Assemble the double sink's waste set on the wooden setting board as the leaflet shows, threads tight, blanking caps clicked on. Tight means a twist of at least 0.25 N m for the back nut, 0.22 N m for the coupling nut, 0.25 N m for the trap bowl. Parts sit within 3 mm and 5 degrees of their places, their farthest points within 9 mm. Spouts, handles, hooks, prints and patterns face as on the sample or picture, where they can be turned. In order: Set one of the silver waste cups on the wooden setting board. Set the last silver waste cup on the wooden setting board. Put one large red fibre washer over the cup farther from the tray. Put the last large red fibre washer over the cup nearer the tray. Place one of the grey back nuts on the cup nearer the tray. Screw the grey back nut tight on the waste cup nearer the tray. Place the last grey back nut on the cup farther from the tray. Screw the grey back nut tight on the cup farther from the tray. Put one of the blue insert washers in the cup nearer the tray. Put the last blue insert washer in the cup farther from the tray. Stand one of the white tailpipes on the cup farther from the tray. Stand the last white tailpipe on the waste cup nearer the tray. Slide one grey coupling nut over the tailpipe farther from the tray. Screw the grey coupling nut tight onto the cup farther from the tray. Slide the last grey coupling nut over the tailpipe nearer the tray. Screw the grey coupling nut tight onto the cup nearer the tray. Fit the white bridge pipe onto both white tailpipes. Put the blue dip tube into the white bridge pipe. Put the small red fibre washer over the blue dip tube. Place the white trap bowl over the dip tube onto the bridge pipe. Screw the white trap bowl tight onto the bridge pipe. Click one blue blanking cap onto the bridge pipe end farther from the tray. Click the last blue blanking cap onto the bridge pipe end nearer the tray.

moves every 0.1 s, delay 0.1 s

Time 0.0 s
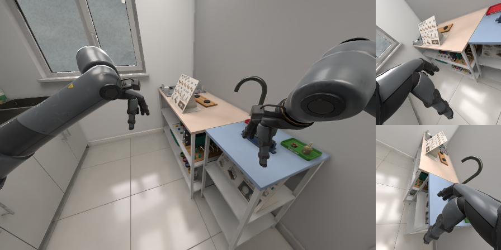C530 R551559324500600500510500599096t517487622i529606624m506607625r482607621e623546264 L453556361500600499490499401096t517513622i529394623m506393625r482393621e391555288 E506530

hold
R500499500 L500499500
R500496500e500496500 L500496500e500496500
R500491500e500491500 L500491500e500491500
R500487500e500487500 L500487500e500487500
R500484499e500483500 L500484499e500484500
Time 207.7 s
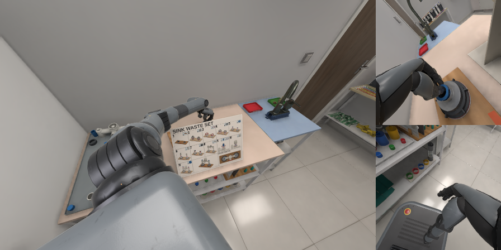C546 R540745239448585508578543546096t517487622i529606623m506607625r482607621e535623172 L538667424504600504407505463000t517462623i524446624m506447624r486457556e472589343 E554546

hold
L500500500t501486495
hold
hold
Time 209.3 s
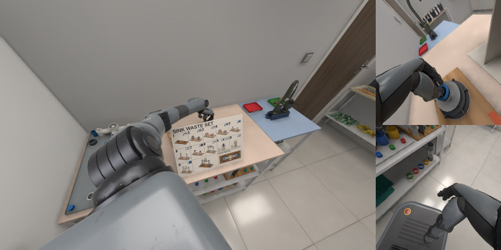C546 R540745239448585508578543546096t517487622i529606623m506607625r482607621e535623172 L538667424504600504407505463008t516466623i525441624m506443625r486457556e472589343 E554546

Li500498500r500501505
Lr500501505
Lm500499500r500501505
L500499500r500501505
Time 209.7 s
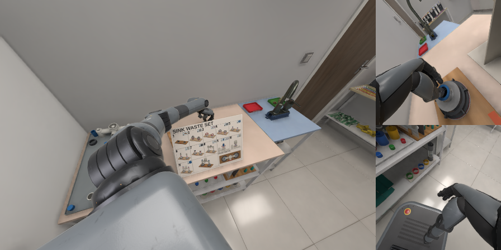C546 R540745239448585508578543546096t517487622i529606623m506607625r482607621e535623172 L538667424504600504407505463010t516466623i525439624m506440625r487459563e472589343 E554546

L500494500
L500487500
L500489500
L500495500
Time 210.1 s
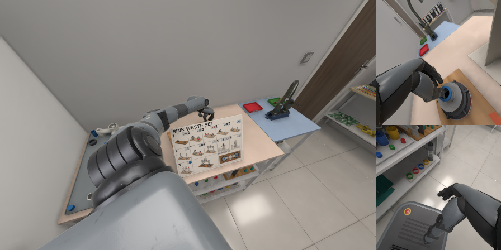C546 R540745239448585508578543546096t517487622i529606623m506607625r482607621e535623172 L539663424504600504407505463011t516466623i525439624m506439625r487459566e470588344 E554546

hold
hold
L497489501500498500500t500505500i500495500m500495500
L493478502500495500500t500511500i501490500m500490500
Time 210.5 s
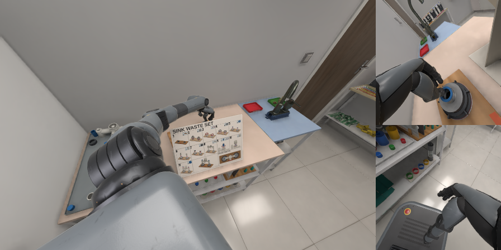C546 R540745239448585508578543546096t517487622i529606623m506607625r482607621e535623172 L538661424504600504408505462012t516467623i525439624m506439625r487459566e468588344 E554546

L483476505500490500500t500516500i501485500m500485500
L475482508500485500500t500515500i501486500m500486500
L472486511500483500500
L471488512500482500500
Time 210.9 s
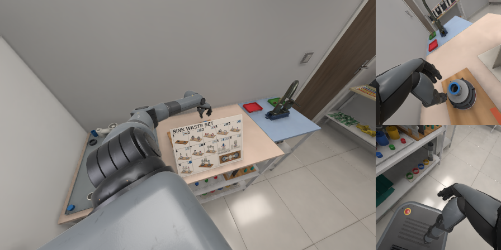C546 R540745239448585508578543546096t517487622i529606623m506607625r482607621e536623172 L529653428503600505417505445045t516484623i526422625m506422625r487459566e456584344 E554546

L471488512500482500500
L471488510500482500500
L472488510500483499500
L474490510500485499500
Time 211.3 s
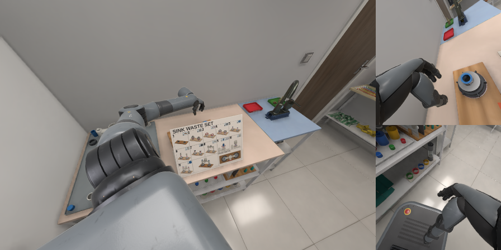C546 R540745239448585508578543546096t517487622i529606623m506607625r482607621e535623172 L516648432502600505434505425048t516485623i526421624m506421625r487459566e447582341 E554546

L481493508500489500500
L488496505500492500500
L495498502
hold
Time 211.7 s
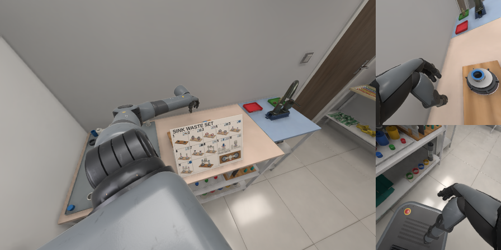C546 R540745239448585508578543546096t517487622i529606623m506607625r482607621e535623172 L510646435502600506444506417048t516485623i526421624m506421625r487459566e445581340 E554546

L500499500500500501500
hold
L500500500
hold
hold
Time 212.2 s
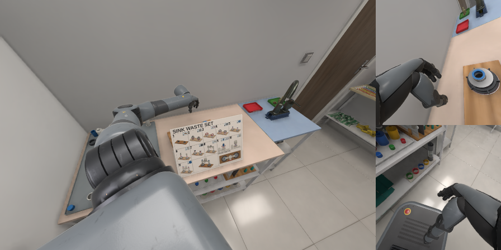C546 R540745239448585508578543546096t517487622i529606623m506607625r482607621e535623172 L510645435501600506444505417048t516485623i526421624m506421625r487459566e445581341 E554546

R500502500 L500502500
R500509500e500509500 L500509500e499506501
R500517500e499518499 L500517499e499515501
R500523500e500522500 L500523500e500522500
R500523500e502522502 L500523500e501522500
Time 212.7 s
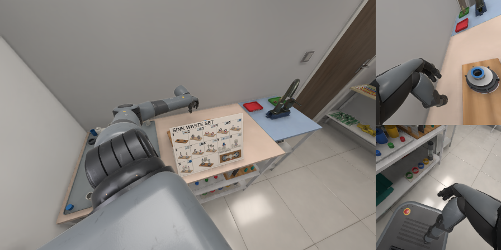C546 R540746239448585508578543546096t517487622i529606623m506607625r482607621e536625173 L510646435501600506444505417048t516485623i526421624m506421625r487459566e445582341 E554546

R500521500e500521500 L500521500e500521500
R500514500e496517496 L500513500e499516500
hold
hold
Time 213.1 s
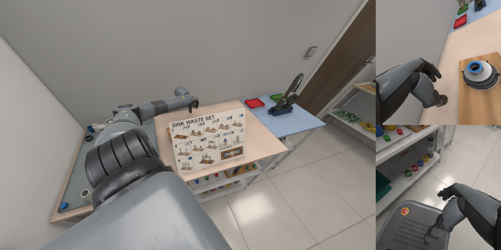C546 R540745239448585508578543546096t517487622i529606623m506607625r482607621e535623172 L510645435501600506444505417048t516485623i526421624m506421625r487459566e444580341 E554546

L500500499
hold
hold
L489500497500493499500
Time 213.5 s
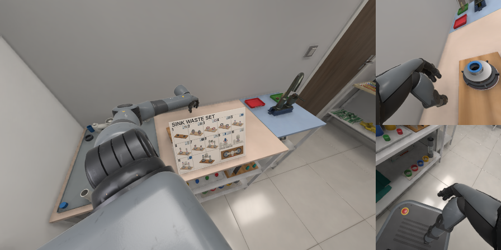C546 R540745239448585508578543546096t517487622i529606623m506607625r482607621e535623172 L510645435501600506444505417048t516485623i526421624m506421625r487459566e445580341 E554546

L476499493500486499500
L469498491500483500500
L470497491500483499500
L470499491500482499500
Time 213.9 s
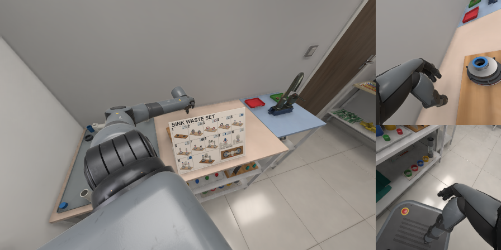C546 R540745239448585508578543546096t517487622i529606623m506607625r482607621e535623172 L501645432501600506461506408048t516485623i526421624m506421625r487459566e436580336 E554546

L470499491499482500500
L469499492499483500500
L469498492500483499500
L469499492500482499500
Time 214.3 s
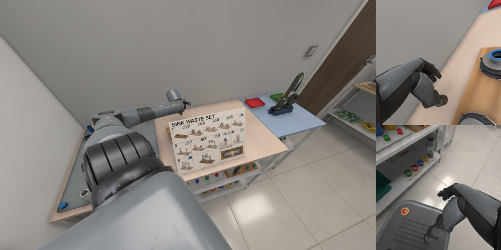C546 R540745239448585508578543546096t517487622i529606623m506607625r482607621e535623172 L487644428500600505487505401048t516485623i526421624m506421625r487459566e428581329 E554546

L469499493499482500500
L468499495499482500500e490499491
L469499496499482500500
L468498497499482500500
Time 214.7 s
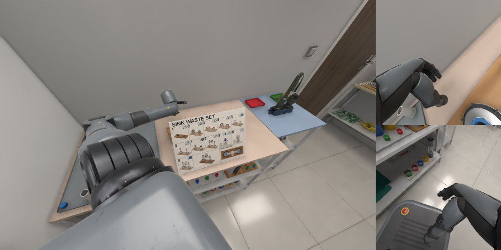C546 R540745239448585508578543546096t517487622i529606623m506607625r482607621e535623172 L473643425500600505514505401048t516485623i526421624m506421625r487459566e424582325 E554546

L468498498499483500500
L468498500500483500500
L468499502500482500500
L469499503499482499500
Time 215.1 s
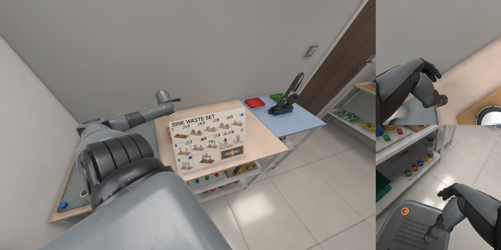C546 R540745239448585508578543546096t517487622i529606623m506607625r482607621e535623172 L459642425499600504540504408048t516485623i526421624m506421625r487459566e423583322 E554546

L469498504499482499500
L469499505499482500500e503498504
L468499507499483500500
L468498508499483500500
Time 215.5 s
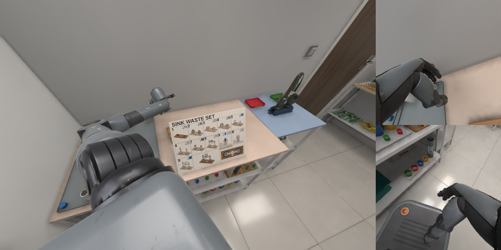C546 R540745239448585508578543546096t517487622i529606623m506607625r482607621e535623172 L446642426500600503563503422048t516485623i526421624m506421625r487459566e424583323 E554546

L469498508499482500500
L470498508499482500500
L469499508499482500500
L469499508499482500500
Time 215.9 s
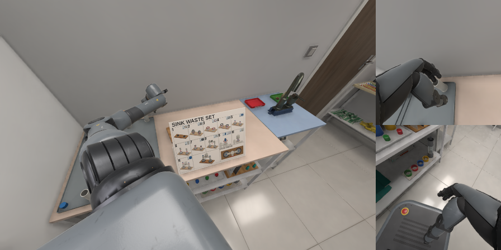C546 R540745239448585508578543546096t517487622i529606623m506607625r482607621e535623172 L432641430500600501581501442048t516485623i526421624m506421625r487459566e428584328 E554546

L470501508499483500500
L477508506500486500500
L484513504500490500500
L492513502500495500500
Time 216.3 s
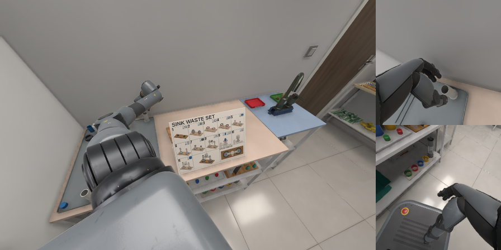C546 R540745239448585508578543546096t517487622i529606623m506607625r482607621e535623172 L420643432500600500593500462048t516485623i526421624m506421625r487459566e435584333 E554546

L498509501
L500505500
hold
hold
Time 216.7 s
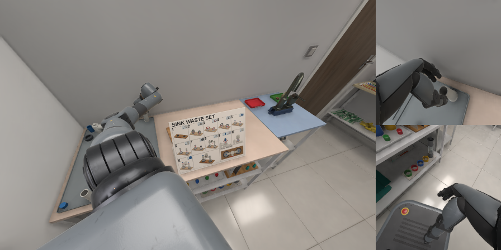C546 R540745239448585508578543546096t517487622i529606623m506607625r482607621e535623172 L419647433500600500594500465048t516485623i526421624m506421625r487459566e437585334 E554546

hold
hold
L500510498
L500520496
L500521497
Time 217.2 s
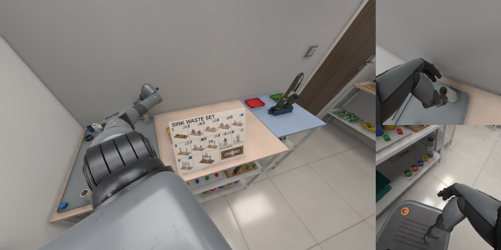C546 R540745239448585508578543546096t517487622i529606623m506607625r482607621e535623173 L419650432500600500594500465048t516485623i526421624m506421625r487459566e438587333 E554546

L500516499
L500511500
L500505500
hold
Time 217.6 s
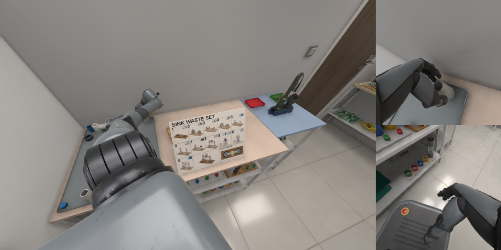C546 R540745239448585508578543546096t517487622i529606623m506607625r482607621e535623172 L419656432500600500594500465048t516485623i526421624m506421625r487459566e440588333 E554546

hold
L500500500
hold
Lt500496500i500503500m500503500
Lt500490500i499508500m500508500
Lt500487500i499512500m500512500
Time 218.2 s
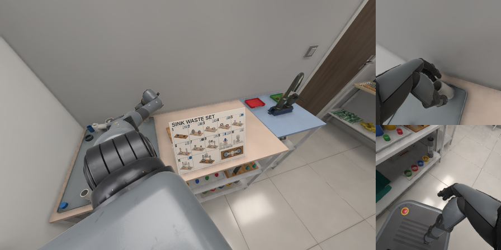C546 R540745239448585508578543546096t517487622i529606623m506607625r482607621e535623172 L419656432500600500594500465045t516484623i526423625m506423625r487459566e440588333 E554546

Lt500489500i499512500m500512500
Lt500490500i499512500m500512500
Lt501498499i500501499m500501499
Lt502487496i500503498m500504497r500500498
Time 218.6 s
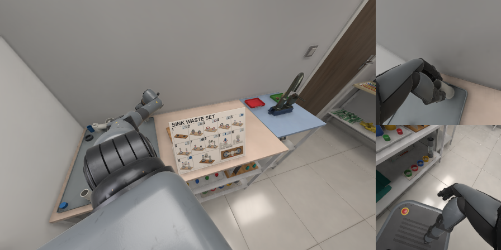C546 R540745239448585508578543546096t517487622i529606623m506607625r482607621e535623172 L419656432500600500594500465025t516476624i525434625m506434626r487459566e440588334 E554546

Lt503476492i500507497m500507495r500500497
L500497500t502475492i499511497m500510496
L500484500i499513497m500513496r500500497
L500468499r500500497e483487498
